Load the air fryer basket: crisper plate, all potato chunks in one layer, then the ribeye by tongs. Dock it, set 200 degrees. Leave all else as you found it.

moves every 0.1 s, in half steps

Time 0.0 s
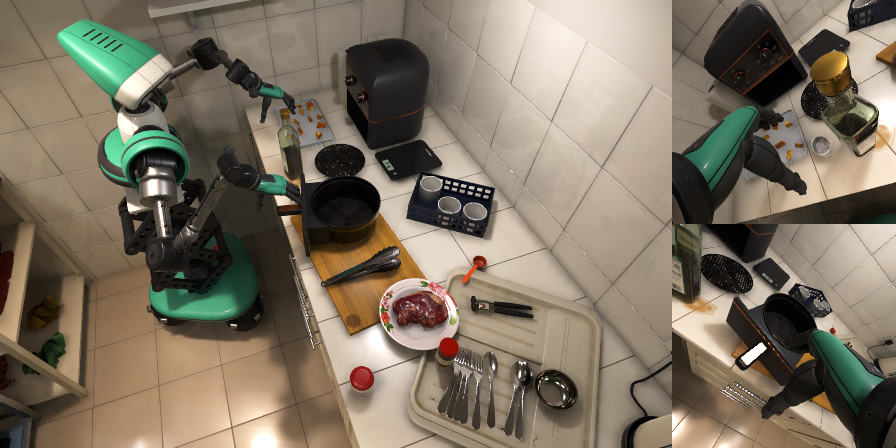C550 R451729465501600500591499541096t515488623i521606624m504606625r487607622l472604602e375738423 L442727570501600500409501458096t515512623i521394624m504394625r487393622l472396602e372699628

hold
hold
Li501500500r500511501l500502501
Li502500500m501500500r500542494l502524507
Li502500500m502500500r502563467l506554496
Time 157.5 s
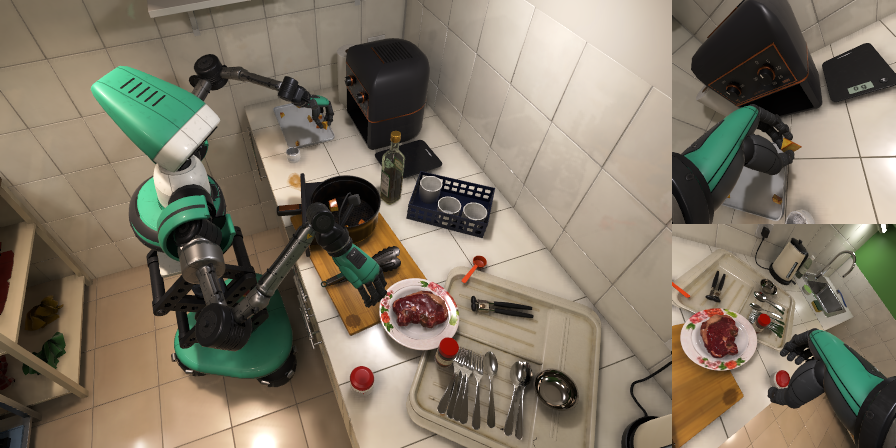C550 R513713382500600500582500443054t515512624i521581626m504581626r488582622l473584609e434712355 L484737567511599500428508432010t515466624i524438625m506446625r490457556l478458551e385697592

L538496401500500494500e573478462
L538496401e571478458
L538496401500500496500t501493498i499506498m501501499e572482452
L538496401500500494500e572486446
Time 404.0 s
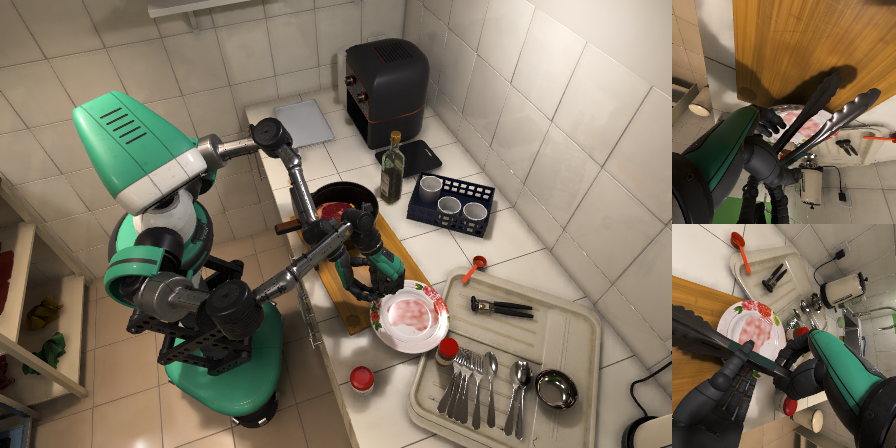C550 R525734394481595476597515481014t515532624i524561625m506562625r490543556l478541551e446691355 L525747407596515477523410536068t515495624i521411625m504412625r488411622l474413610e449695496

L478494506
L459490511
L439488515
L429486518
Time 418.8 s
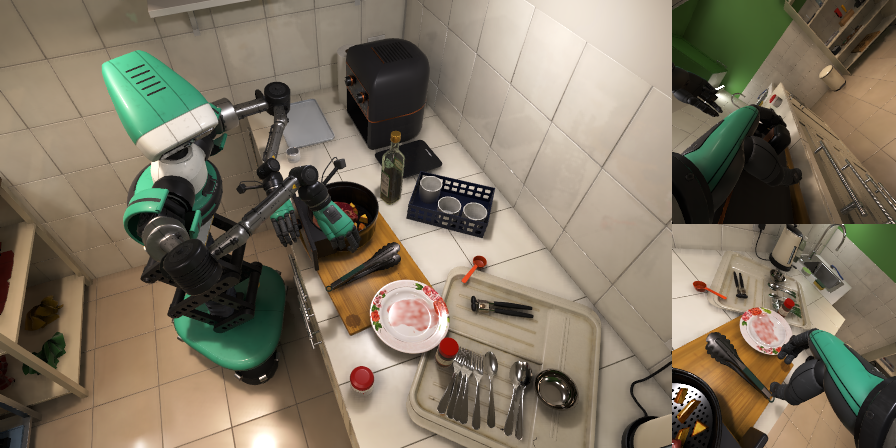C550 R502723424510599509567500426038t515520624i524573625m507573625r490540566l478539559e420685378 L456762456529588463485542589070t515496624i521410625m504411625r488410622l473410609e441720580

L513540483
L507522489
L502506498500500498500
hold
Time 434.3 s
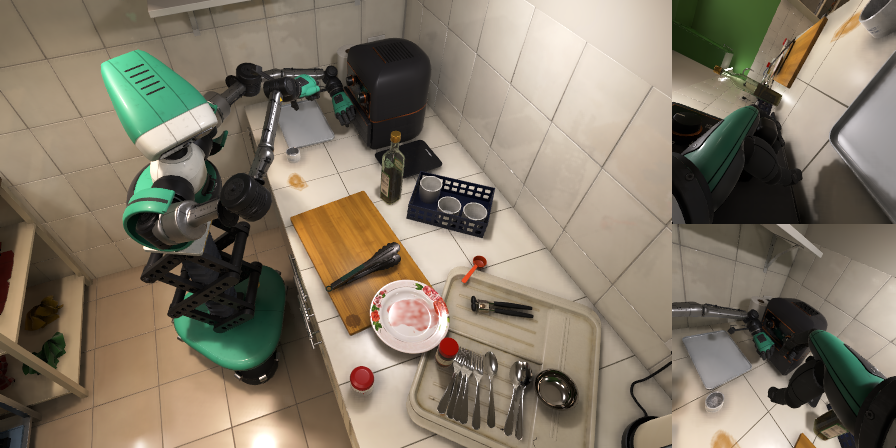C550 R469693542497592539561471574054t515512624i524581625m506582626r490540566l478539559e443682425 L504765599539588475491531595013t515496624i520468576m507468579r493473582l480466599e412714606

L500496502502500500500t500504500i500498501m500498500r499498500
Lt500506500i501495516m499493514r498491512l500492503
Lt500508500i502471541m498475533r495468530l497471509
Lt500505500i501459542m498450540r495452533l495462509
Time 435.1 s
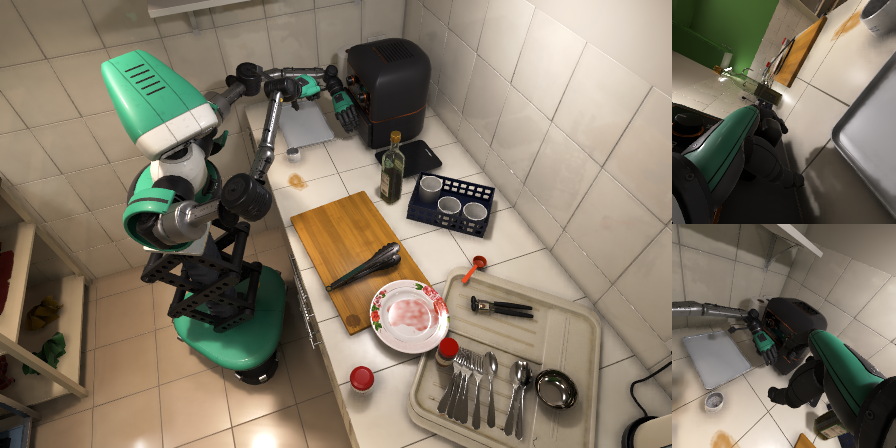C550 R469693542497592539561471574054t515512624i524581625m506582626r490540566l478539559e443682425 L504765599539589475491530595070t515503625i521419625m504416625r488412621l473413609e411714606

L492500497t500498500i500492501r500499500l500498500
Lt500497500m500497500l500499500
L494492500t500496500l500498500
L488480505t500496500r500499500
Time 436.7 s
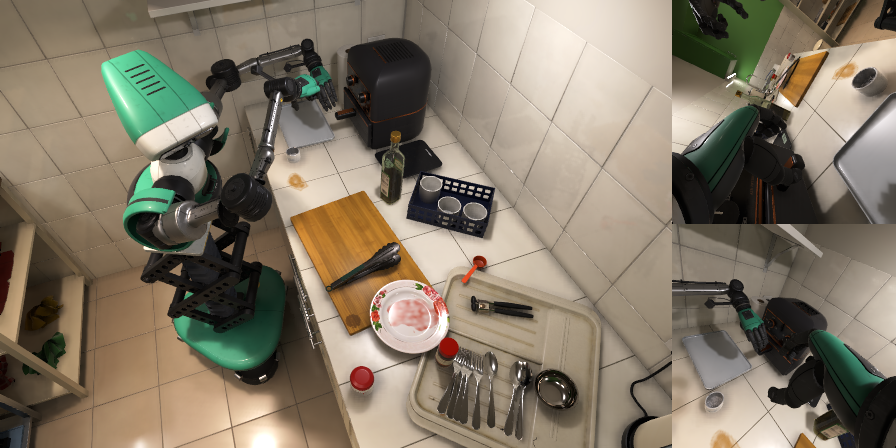C550 R469693542497592539561471574054t515512624i524581625m506582626r490540566l478539559e443682425 L484739603539589475491531595070t515496625i521411626m504411625r488410621l473410609e389713613

hold
hold
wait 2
L500500502
hold
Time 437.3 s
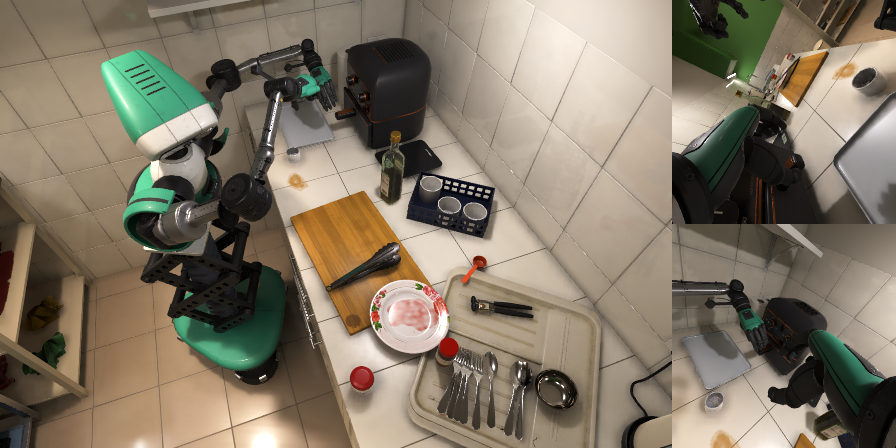C550 R469693542497592539561471574054t515512624i524581625m506582626r490540566l478539559e443682425 L484740603539589475491531595070t515496625i521411626m504411625r488410621l473410609e390713613

hold
hold
Li500499500
Lt500503500i500495500m500498500r500504500l500499500
Lt500508500i501492501m500493501r500522494l501512502
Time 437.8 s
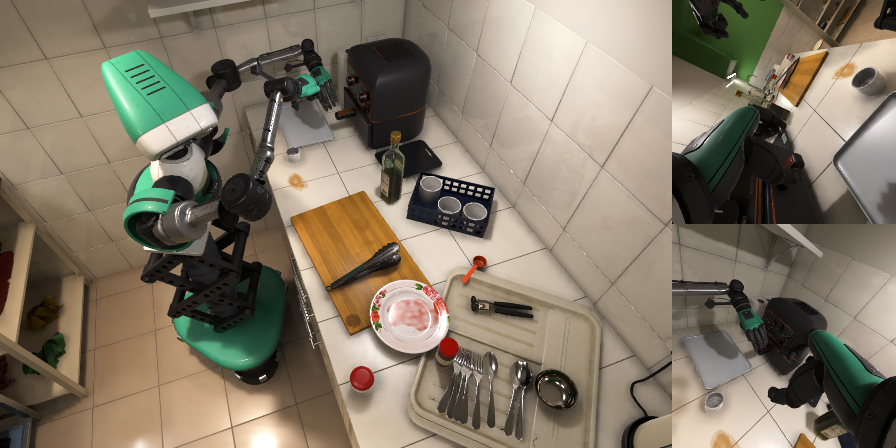C550 R469693542497592539561471574054t515512624i524581625m506582626r490540566l478539559e443682425 L484740603539589475491531595071t515496625i521410626m504410625r488411621l473410609e390713613

Lt500513499i502486499m501487501r501544473l504538494
Lt500513498i502491499m502486500r502541455l507551469
Li502493498r501523455l504533454
Lr501506475l501510463
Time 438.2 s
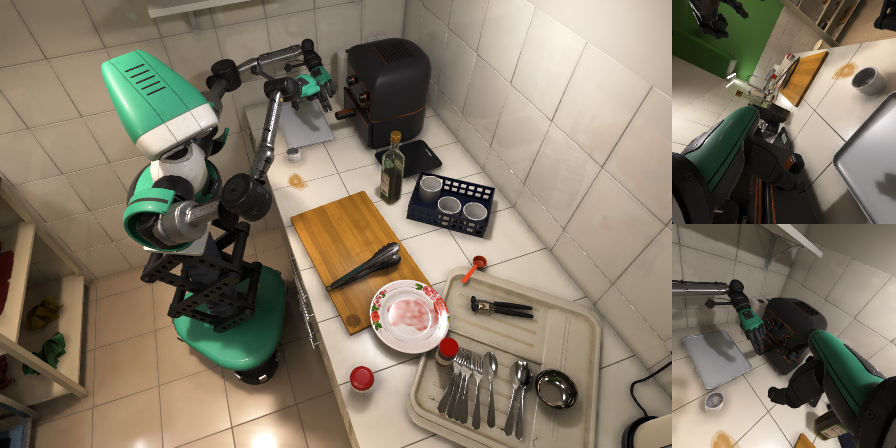C550 R469693542497592539561471574054t515512624i524581625m506582626r490540566l478539559e443682425 L484740603539589475491531595096t515511623i523396625m506395625r489459577l479463580e390713613

Lr501501491l500499483
Li500499500l500499493
Lr500500498
Lr500500498
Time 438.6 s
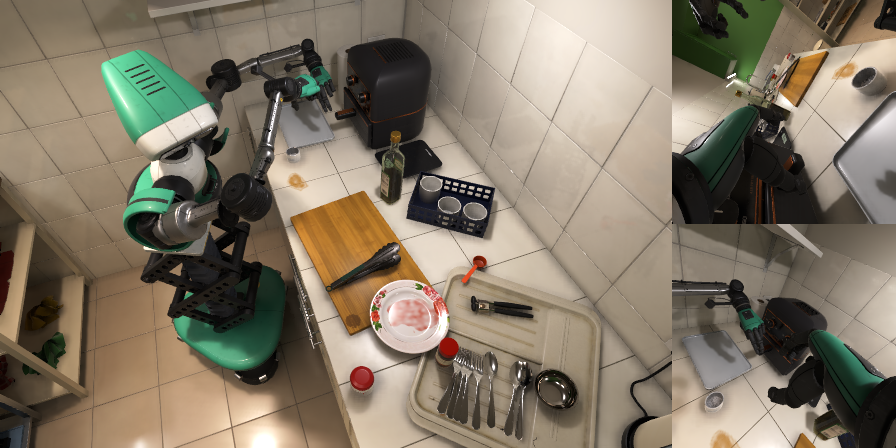C550 R469693542497592539561471574054t515512624i524581625m506582626r490540566l478539559e443682425 L484740603539589475491531595096t515512623i524393624m506394625r490460568l478461561e390713613

hold
Ll501500499
L500498500502500500500t500492502i500502501m500502500
L500496502504498494500t500486502i500508501m500508500
L500494506505496488500t500483501i500511501m500512500
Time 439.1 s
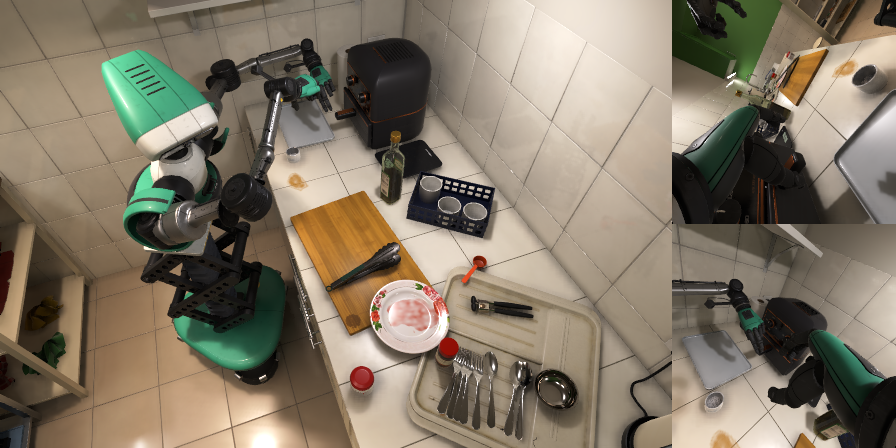C550 R469693542497592539561471574054t515512624i524581625m506582626r490540566l478539559e443682425 L484739604542588477491529595087t515502625i524400626m506399625r490460566l479461560e389713613

L499492510508494479500t500488500i500512500m500512500
L501490512510492475500t500490500i500511500m500512500
L501490514512492471500i500512500m500512500
L501490516514490469500t500491500i500501500m500502500
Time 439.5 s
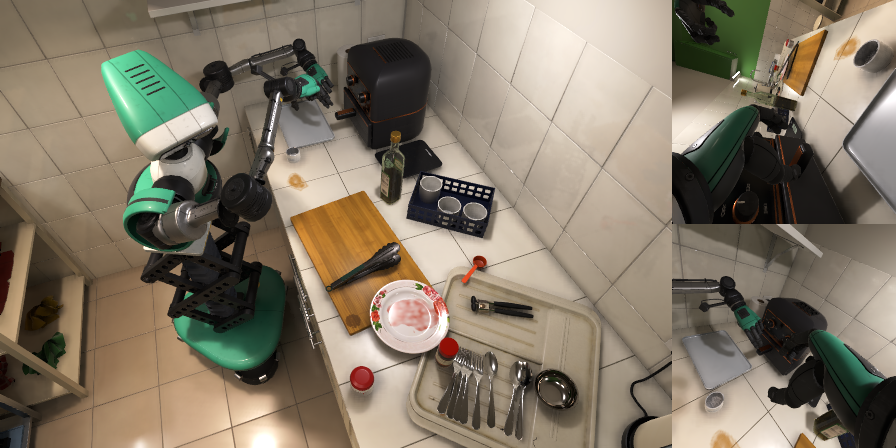C550 R469693542497592539561471574054t515512624i524581625m506582626r490540566l478539559e443682425 L485737607559580487491523597059t515489625i524415626m506415625r490460566l479461560e382715613

L501490516513490467500t501483498i499504500m500504499r500499498l500500498
L501490514513490467500t500499500i500504500m500504500r500499500l500501500
L501490512513490467500t500494499i500508499m500508499r500500499l500500499
L501490514513488467500t500508501i500502500m500502501r500500501l500500501
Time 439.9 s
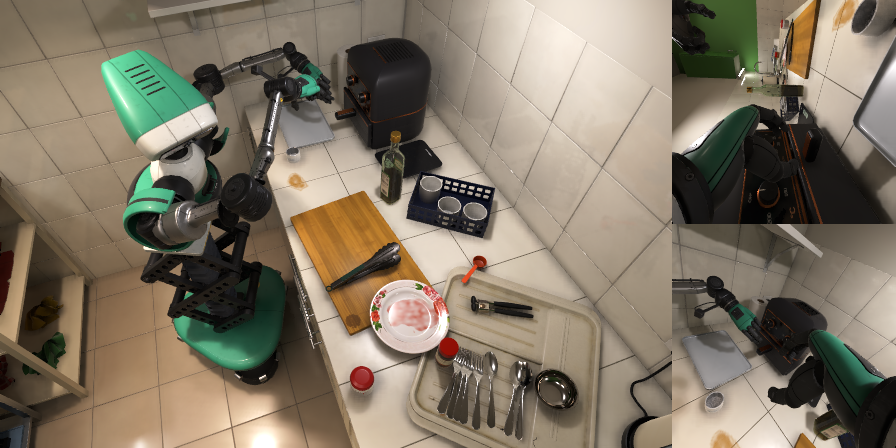C550 R469693542497592539561471574054t515512624i524581625m506582626r490540566l478539559e443682425 L486734610577564500487515598046t515481624i524420625m506420625r490460565l479461559e372717613

L503490514514488469500t500506500
L503492512516490469500r500500501e465522491
L503492512516490469500
L501492512514488469500
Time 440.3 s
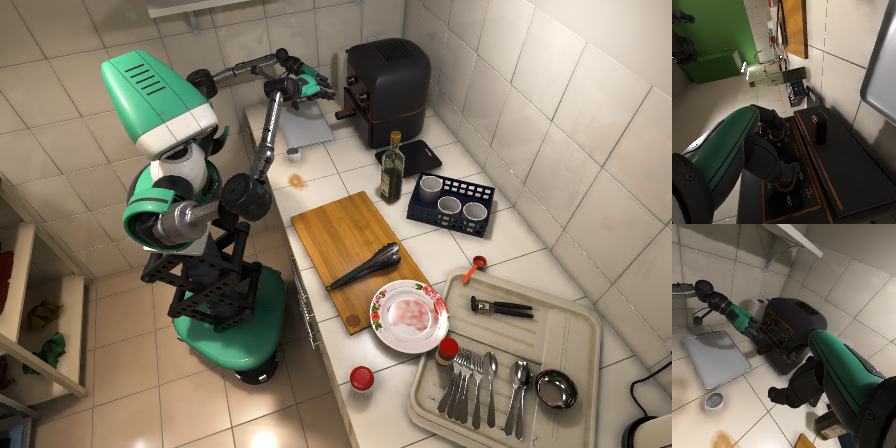C550 R469693542497592539561471574054t515512624i524581625m506582626r490540566l478539559e443682425 L488732614589545513482508598054t515488624i523419625m506419626r490460566l479461559e364721611

L501492510514488469500
L503490510513488467500
L503490510513488467500
L503492510514488469500e479542486
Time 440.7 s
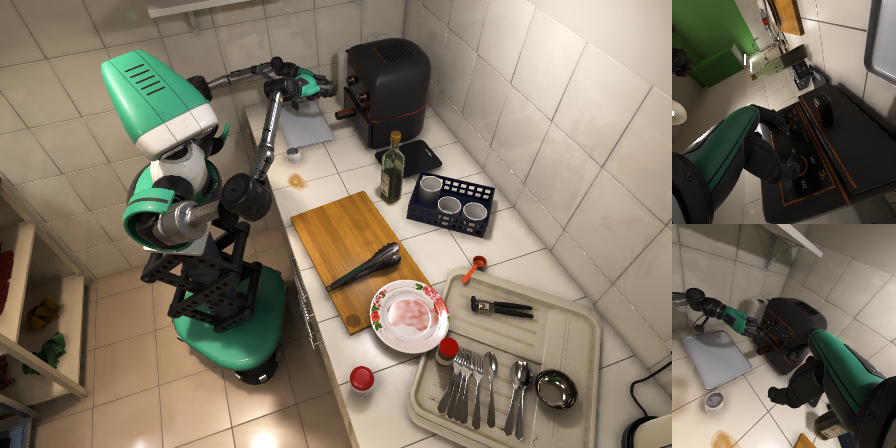C550 R469693542497592539561471574054t515512624i524581625m506582626r490540566l478539559e443682425 L488729617595521525474503597054t515488624i523419625m506419626r490460566l479461559e358727609

R500500500 L503492510514488471500e487548485
L503492508512488473500e493556483
L502494506510492479500e497548484
L502496504507494485500
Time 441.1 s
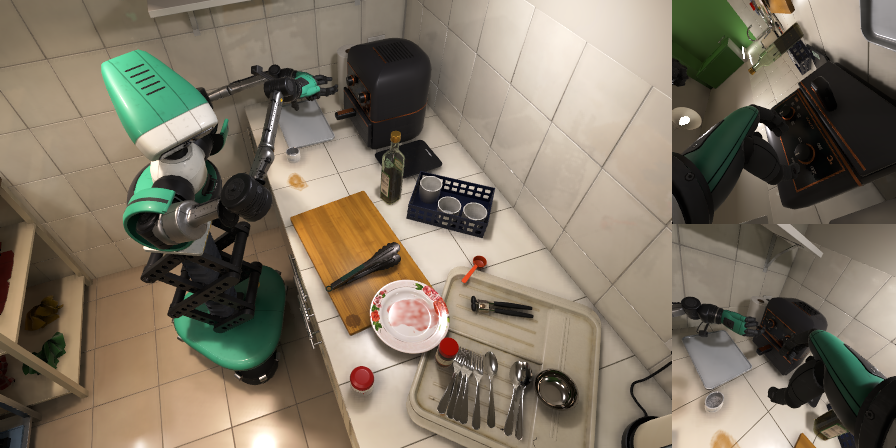C550 R469693542497592539561471574054t515512624i524581625m506582626r490540566l478539559e443682425 L489727619594502533467500594054t515488624i523419625m506419626r490460566l479461559e357737606

hold
hold
hold
hold
L518500505e520512502
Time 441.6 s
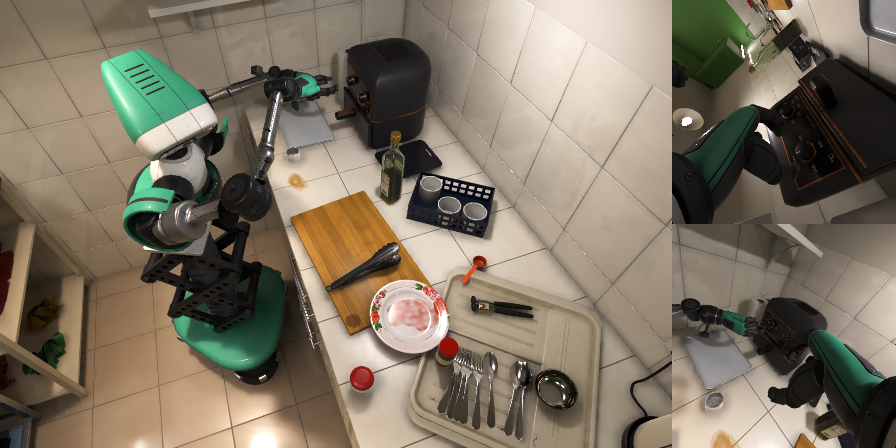C550 R469693542497592539561471574054t515512624i524581625m506582626r490540566l478539559e443682425 L489727619594501534466500594054t515488624i523419625m506419626r490460566l479461559e357739605

L539502511500498498500e541514507
L553504514e551500514
L555504516e551488516
L549502516
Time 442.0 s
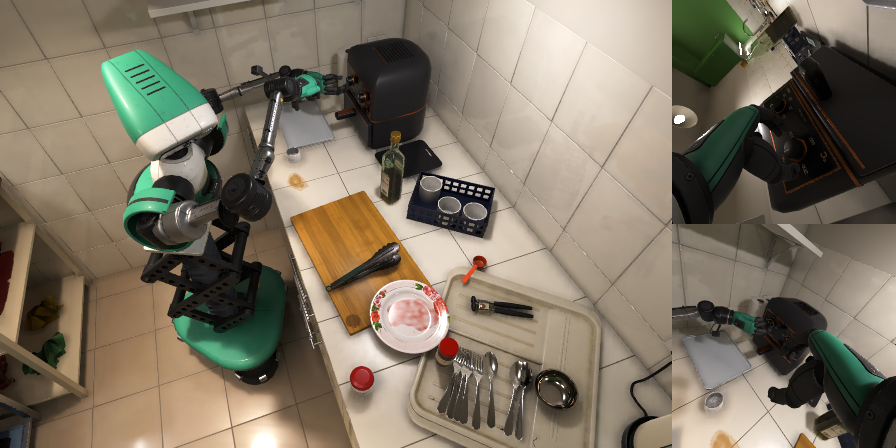C550 R470693542497592539561471574054t515512624i524581625m506582626r490540566l478539559e443682425 L500728622594500534466500594054t515488624i523419625m506419626r490460566l479461559e366739608

L537498513
L519500509
hold
hold
hold
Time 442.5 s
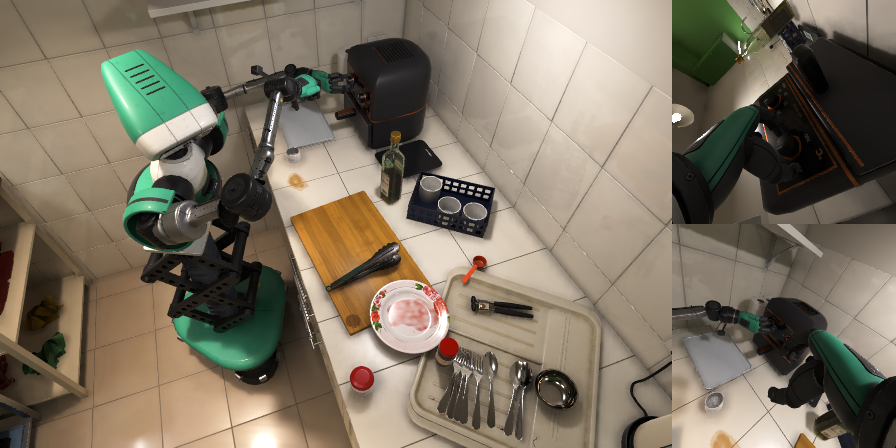C550 R469693542497592539561471574054t515512624i524581625m506582626r490540566l478539559e443682425 L504728623594500534466500594054t515488624i523419625m506419626r490460566l479461559e371737609

Lt500496500i500503500m500503499
Lt500494500i500505500m500506499
Lm500505500
Lt500496500i500505500m500505500
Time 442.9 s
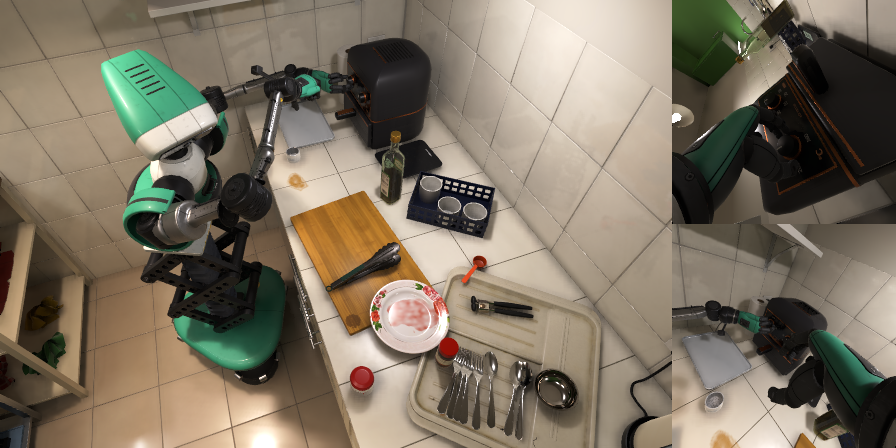C550 R469693542497592539561471574054t515512624i524581625m506582626r490540566l478539559e443682425 L504728623594500534466500594044t515482624i523423626m506424625r490460566l479461559e371737609

Lt500496500i500505500m500505500
Li500505500m500505500
Lt500497500i500505500m500505500
Lt500496500i500505500m500502500
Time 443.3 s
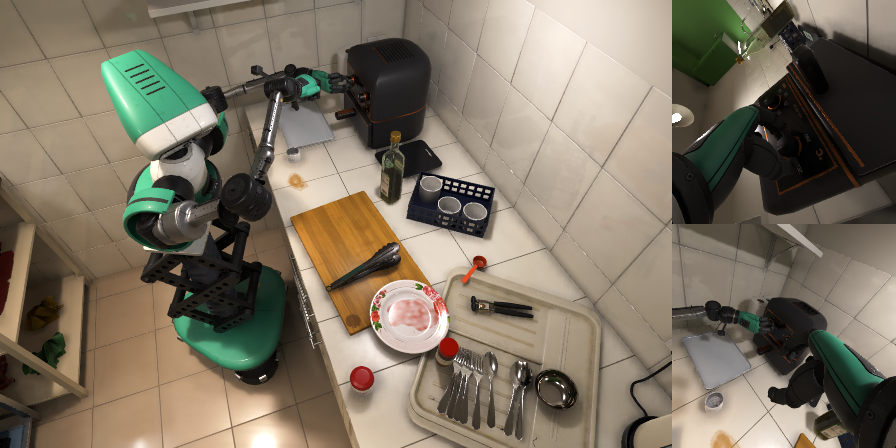C550 R469693542497592539561471574054t515512624i524581625m506582626r490540566l478539559e443682425 L504728623594500534466500594035t515479624i523429626m506429625r490460566l479461559e371737609

L500498500i500501500m500499500
Lt500496500
Lt500496500
Lt500496500
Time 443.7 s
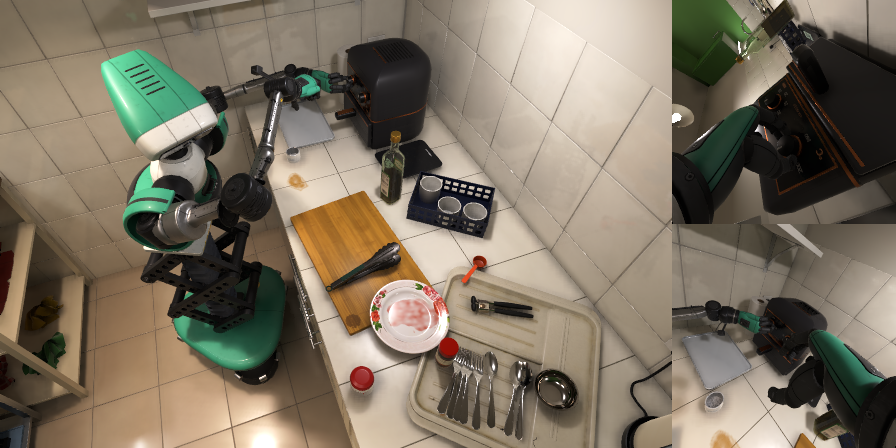C550 R469693542497592539561471574054t515512624i524581625m506582626r490540566l478539559e443682425 L504728623594500534466500594032t515475624i524428626m506428625r490460566l479461559e371737609

Lt500498499i500504499m500502499
Lt500495499i500506499m500504499r500500498l500500499
Lt500490497i499508498m500506498r500500497l501500497
Lt501488497r500500497
Li499508499m500505499r500500497l501499497
Lt501489498i499507499r500500497
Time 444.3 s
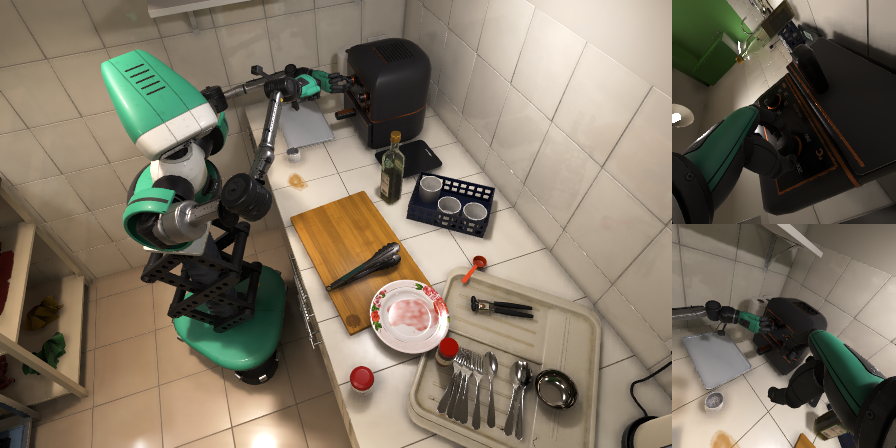C550 R469693542497592539561471574054t515512624i524581625m506582626r490540566l478539559e443682425 L504728623594500534466500594029t515474624i524430625m506430625r490460563l479461556e371737609

Lr500500497l500500498
Lr500500497l500500498
hold
Lr500499497l500499498
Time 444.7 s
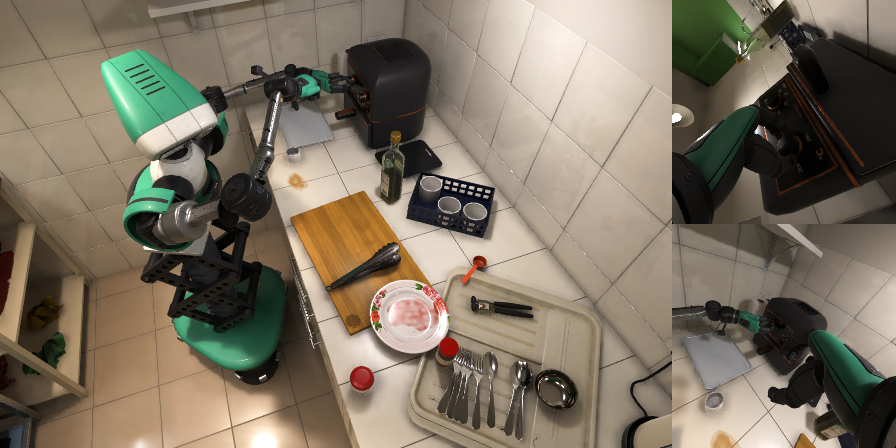C550 R469693542497592539561471574054t515512624i524581625m506582626r490540566l478539559e443682425 L504728623594500534466500594029t515474624i524430626m506430625r490460559l479460553e371737609

hold
hold
L500500500506500504500r499499499l500499499
L500500500537500513500
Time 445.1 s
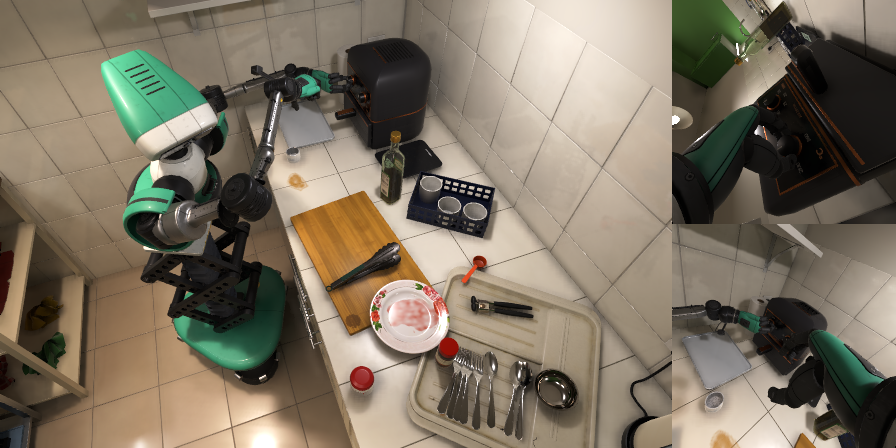C550 R469693542497592539561471574054t515512624i524581625m506582626r490540566l478539559e443682425 L504728623594500534466495594029t515474624i524430626m506430625r490458557l478459552e371737609

L500502498570500524500
L500502498589500531500r500499499
L500502498591500533500t501488497i499508498l500500499
L500504500591500535500t502486496m500505498r500499499e517466507
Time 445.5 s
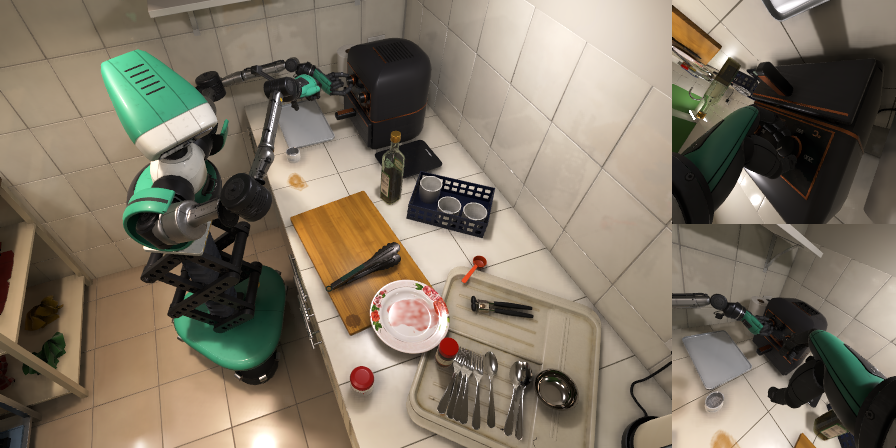C550 R469693542497592539561471574054t515512624i524581625m506582626r490540566l478539559e443682425 L504728623594499534474434571029t515475624i523431625m506431625r490458556l478458551e372724612

L500504500591498535500t502484496i499508498m500506498
L500502502589498533500t503482495
L498504502589500533500
L498504502591500535500
